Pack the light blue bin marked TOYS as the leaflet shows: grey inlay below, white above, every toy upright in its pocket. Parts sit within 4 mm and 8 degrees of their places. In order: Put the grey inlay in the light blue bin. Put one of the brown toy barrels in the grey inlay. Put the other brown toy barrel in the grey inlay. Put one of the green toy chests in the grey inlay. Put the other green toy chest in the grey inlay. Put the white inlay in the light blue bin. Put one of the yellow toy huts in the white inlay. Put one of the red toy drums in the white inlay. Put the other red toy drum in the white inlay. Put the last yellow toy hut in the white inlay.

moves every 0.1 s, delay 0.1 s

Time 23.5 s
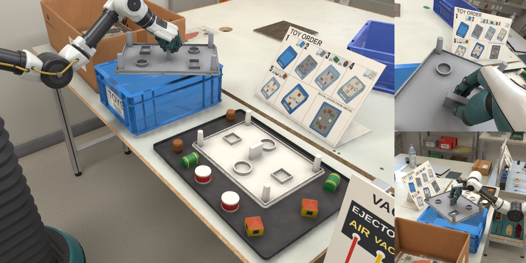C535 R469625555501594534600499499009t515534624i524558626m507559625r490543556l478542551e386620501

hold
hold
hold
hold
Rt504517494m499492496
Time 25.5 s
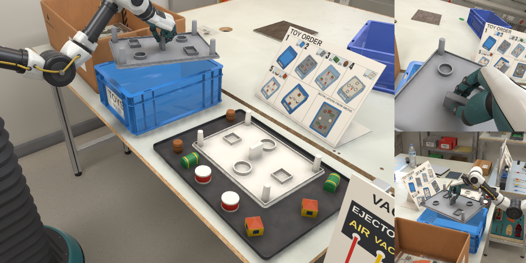C535 R464617560487592536593499537009t516534624i524558626m506558625r490543556l478542551e390618498

R490490506509485500500
R491496506509487500500
R493507505507490500500
R495516503506494500500
R497519501
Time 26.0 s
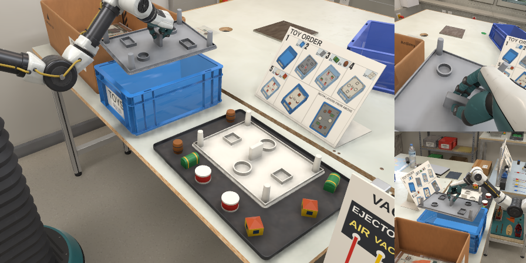C535 R461619563479587544584492554009t515534624i523558626m505559625r490543556l478542551e391620492

R498514500
R498505499
R498500499500500500500
hold
hold
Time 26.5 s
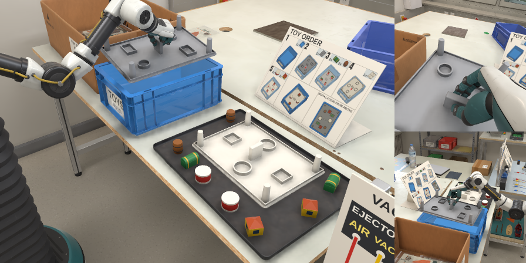C535 R460623563479587545584492554009t515534624i523558626m505558625r490543556l478542551e391623490

R498502498503498499500
R498508495505497498500
R498514492
R499513490
R498513488
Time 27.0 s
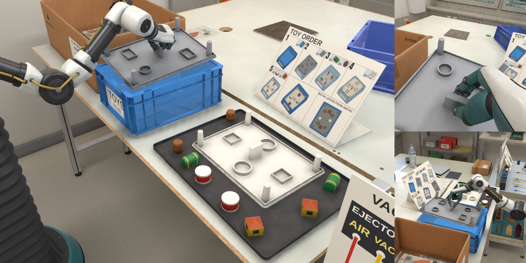C535 R460628561479585548582488556009t515534624i523558626m505558625r490543556l478542551e390627485

R498513487
R498515490
R498518495
R498522498
R498521500
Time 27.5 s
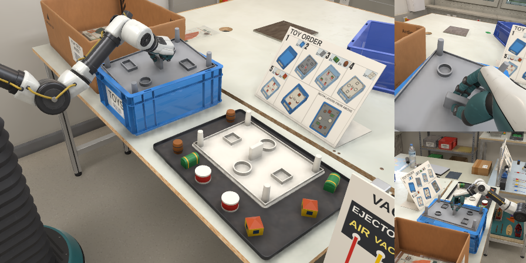C535 R460637557479585548582488556009t515534624i523558626m505558625r490543556l478542551e389631480

R498514500
hold
hold
hold
hold
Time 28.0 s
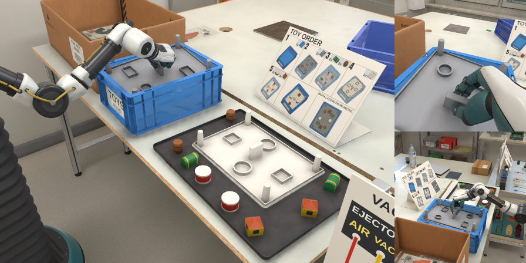C535 R460642557479585548582488556009t515534624i523558626m505558625r490543556l478542551e387633479

R498503501
R498510502498500499500
R497520503496500498500
R497527503495500498500
R497533503494500499500
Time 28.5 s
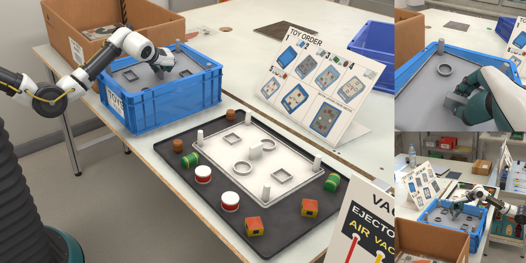C535 R460648558480587545582489557009t515534624i523558626m505558625r490543556l478542551e386634480

R498535503494500499500
R498534504494500498500
R498533503494500498500
R498529503495500499500
R498524502496501499500
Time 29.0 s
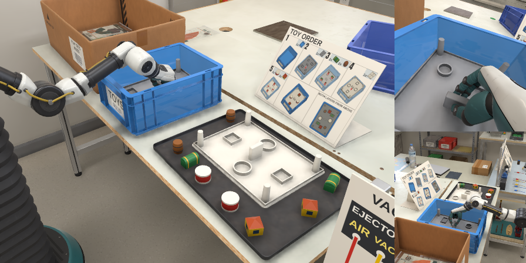C535 R460668560481592536581494558009t515534624i523558626m505558625r490543556l478542551e381635485

R498517501
R498511500
R499506499
R498504499
hold
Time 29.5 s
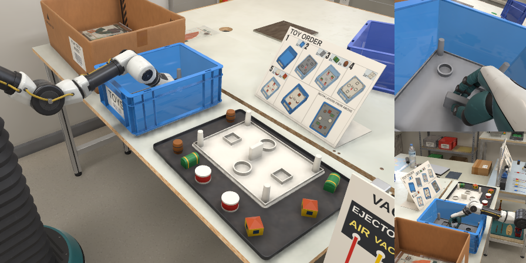C535 R460675560482592534582495557009t515534624i523558626m505558625r490543556l478542551e380636487

hold
R498500500499500500500t501512496i499492497m500495498
Rt500504499i500497499m500498499
Rt500499500i500501500m500501500
Rt500497500i500503500m500503500
Rt500495500i500505500m500505500
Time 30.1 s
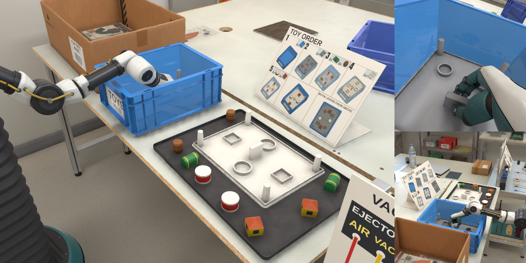C535 R460676560482593533582495557011t515533624i524559626m506559625r490543556l478542551e381635487

Rt500494500i500508499m500507500r500499502l501498503
Rt500496500i500506499m500505500r500498506l500499503
Rt500499500i500503500m501502500r500499504l500499504
R499496500r500499503l500499502
R499491500r500500502l501497504
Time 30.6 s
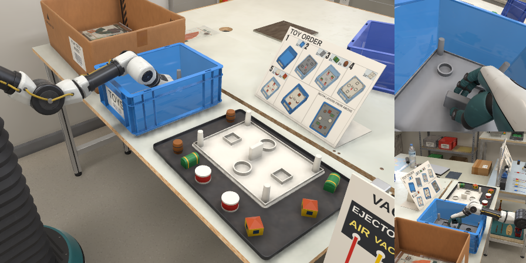C535 R460676560482593533582495557024t515528624i524567625m506566625r490541561l478541554e380635487

R499483500501500500500i500499500l501498503
R499473499r500500502l501499503
R499465497500500500500r500500502
R502455490498499500500r500500502l500500502
R506449482496498499500r500500502
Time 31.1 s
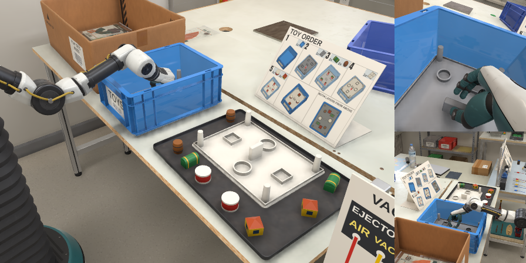C535 R460665559482592534582495557023t515528624i524566625m507566625r490541564l479539558e382634486

R509447474495498499500
R510451468494498499500
R511457463494497499500r500499501l501501500
R512460460495497498500t500493500i500506500m500507500
R513466455495497498500t500487500i500513500m500513500
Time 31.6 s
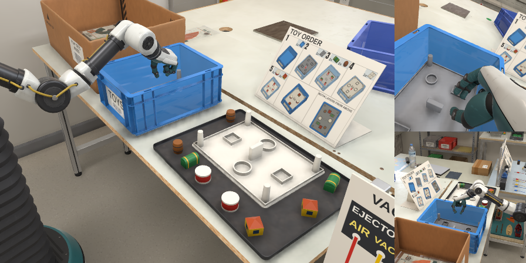C535 R464645547483595526580498560023t515528624i524566625m507566625r490541565l478539560e390630480

R512472451494496498500
R513483448493496498500
R513494446492496499500
R512505446492497499500
R511512447492498499500
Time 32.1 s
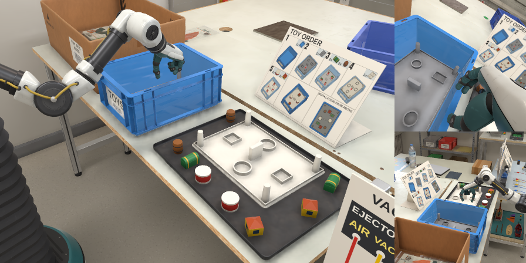C535 R471635522484598515576502565048t515515624i524579626m507578625r490540566l479539559e398624464

R510519450492499499500
R510525452491499499500
R510531455491500499500
R511535459492501498500
R511537466493502497500
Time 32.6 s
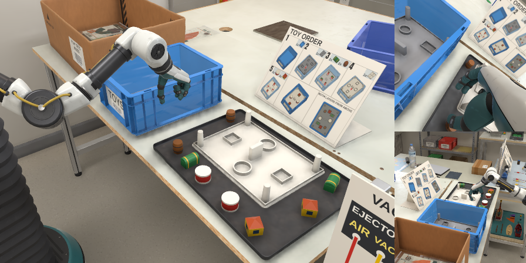C535 R476645497485599500575511565049t515515624i524579626m507579625r490540566l479539559e398622446

R509538473494502497500
R506536482495502497500
R503532489
R501523496498501499500
R499516499
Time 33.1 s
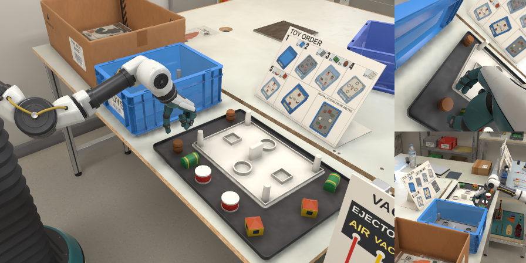C535 R480665484489599492577514562049t515515624i524579625m507579625r490540566l479539559e395626442

R498508501
hold
hold
hold
R498503500
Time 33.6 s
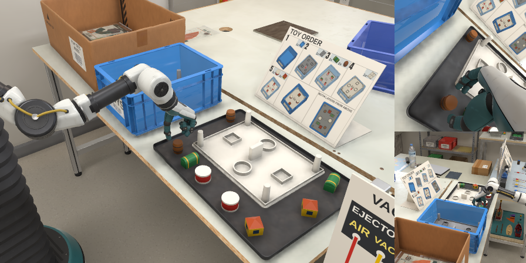C535 R480669484489599491578514561049t515515624i524579625m507579625r490540566l479539559e394627443

R498510500
R498516500
R499518500
R499517500500500499500
R499513500
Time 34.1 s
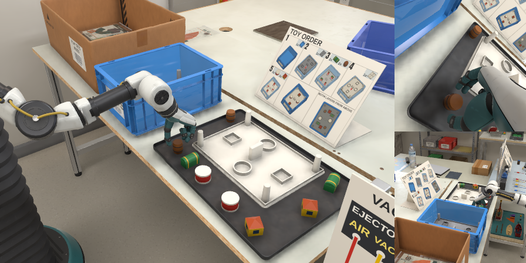C535 R480675484489599491578515561049t515515624i524579625m507579625r490540566l479539559e393628444

R498506499
hold
R498498500
Rt500505500i500495500m500495500
hold
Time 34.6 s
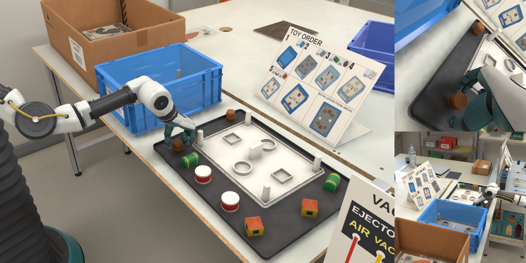C535 R480678484489599491578514561047t515516624i524578626m507578625r490540566l479539559e392630445

Rt500505500i500495500
Rt500504500i500495500m500495500
Ri500494500
Rt500503500i500495500m500495500
Rt500503500i500494500m500495500
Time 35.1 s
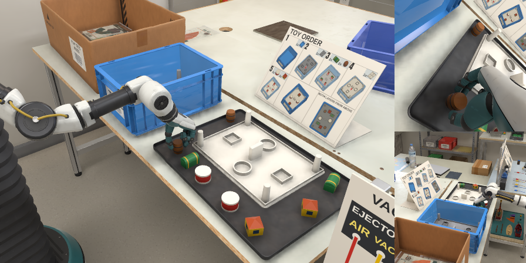C535 R480678484489599491578514561033t515522624i524569626m507570625r490540566l479539559e392630445

Rt500503500i500494500
Rt500504500i500494500m500495500
Rt500499500i500500499m500495500
Rm500498500
Rt500506499i499496499r500500499
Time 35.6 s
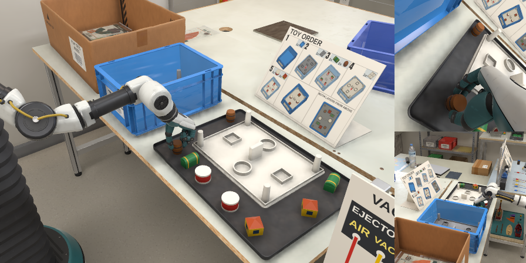C535 R480678484489599491578514561029t515521624i524566625m507565626r490540566l479539559e392629445

Rt501512498i499493499m500498499r500500497l500500497
Rt500508499i499495500m500499499
Rt501508499i500495499m500498499r500500497
R499494500t501509499m500497499r500500497l501500498
R499489500t501510498i499494498m499496498l501501498
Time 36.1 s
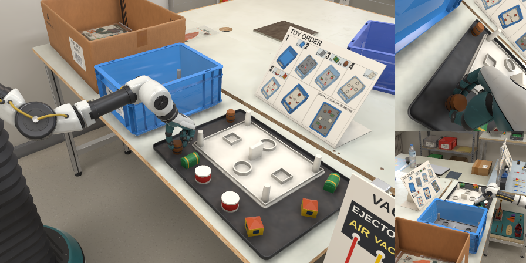C535 R480678484489599491578514561027t515523624i524564626m507566625r490540563l479539557e392629445

R499481500t501511498i499493498m499495498r500500497l501501498
R498475500r500500497l500500498
R497467502501499501500l500500498
R495462504501498501500r500501497l500500498
R494463505501498502500l500501498
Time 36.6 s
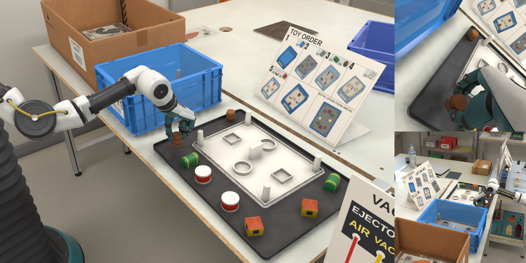C535 R480668485489599492577514562025t515524624i524563625m506565625r490540559l479540553e394627442

R493470505500498502500
R494477505500498502500r500501499l500501499
R495483504
R496490503
R497495501i498493499r499501499l500501499
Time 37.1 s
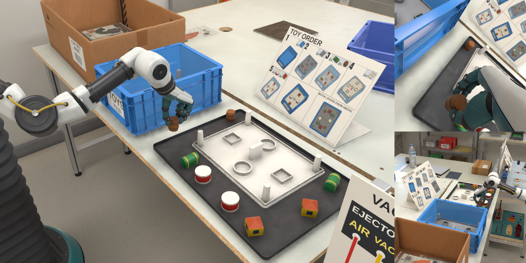C535 R478656487487599491575515564025t515524624i524563625m506565625r490541557l478541552e396623441

hold
hold
hold
R496495502500497500500
R493491504500495500500t501512497i499493497r500501500
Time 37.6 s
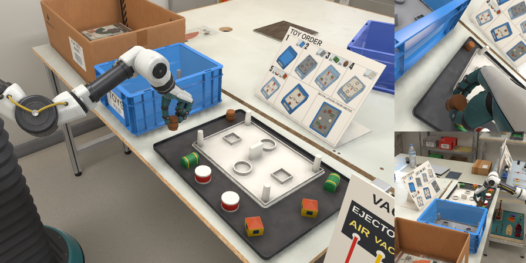C535 R478656487487599491574516565025t515524624i524563626m506565625r490542556l478542551e396623441

R488485507499492500500
R484480510499489500500
R480475513499485500500t502512497i499492498
R477472514499483500500t502513497
R475471514499481500500
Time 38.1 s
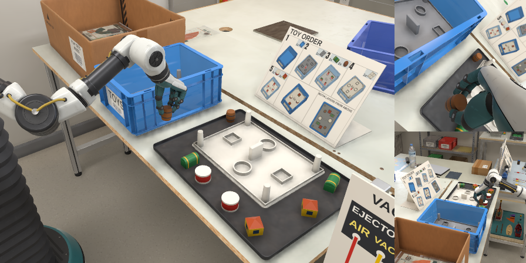C535 R472648492489599488562516577025t515524624i524563625m506565625r490543556l478542551e397622441

R475471514500481500500m501495499
R476473512500480500500i498491497
R476475511500480501500
R477477509500481501500
R477479508500481500500
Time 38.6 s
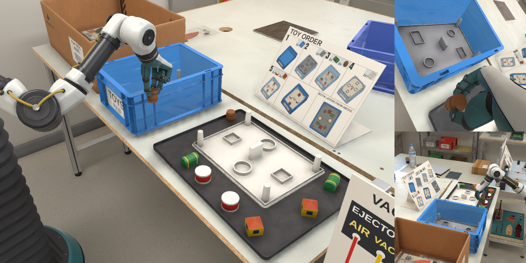C535 R461636498493599484534517592025t515524624i524563626m507565625r490543556l478542551e399619441

R478481508500482500500
R479484507501483501500
R482488506501486501500
R485492505501488501500
R488494504501491501500
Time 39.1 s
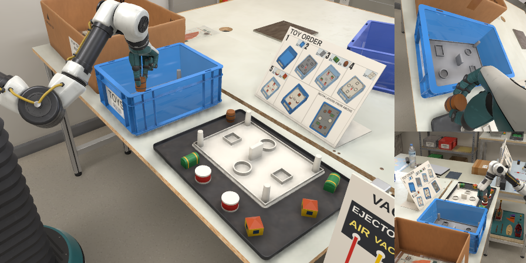C535 R451629502498599484505516599025t515524624i524563626m507565625r490543556l478542551e401617442

R491496503500494500500
R495496502500497500500
hold
R499498500
hold
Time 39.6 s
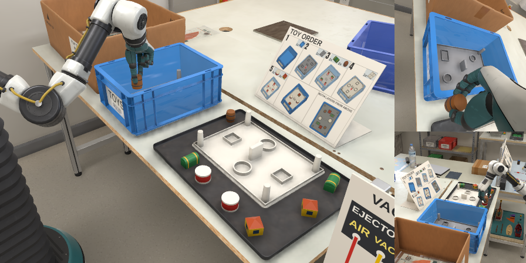C535 R449628503498599484499516599025t515524624i524563626m507565625r490543556l478542551e401617443

hold
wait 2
B499498502
B499495505
B498492509
B497489512
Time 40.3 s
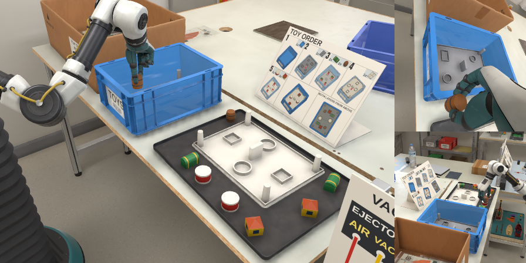C535 R450628503499599484498516599025t515524624i524563626m507565625r490543556l478542551e402617443

B495485516
B494482519
B494479523
B494476526
B493473530
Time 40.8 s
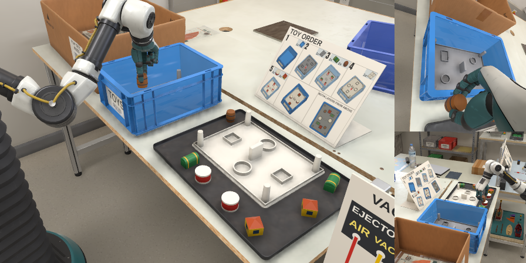C535 R454628506500599484491516598025t515524624i524563626m507565625r490543556l478542551e411617442

B492471532
B491467535
B490465537
B490463540
B490462541
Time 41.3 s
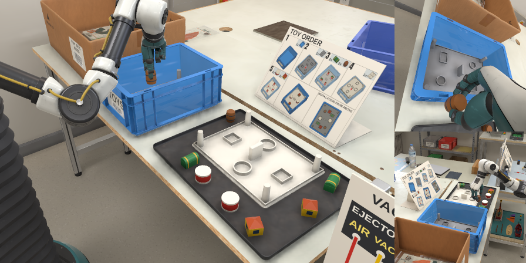C535 R461628512502599484478516596025t515524624i524563626m507565625r490543556l478542551e426617443

B489459544
B489458545
B488456547
B488456547
B488455549
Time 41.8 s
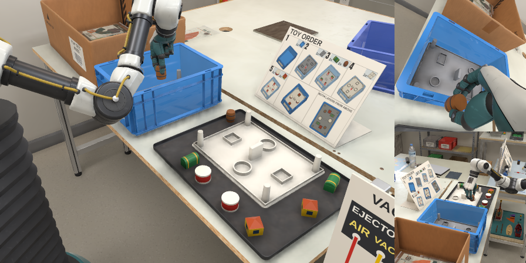C535 R468628520505599485462516591025t515524624i524563626m507565625r490543556l478542551e445617447

B488454549
B488454549
B488454550
B489455549
B489454549
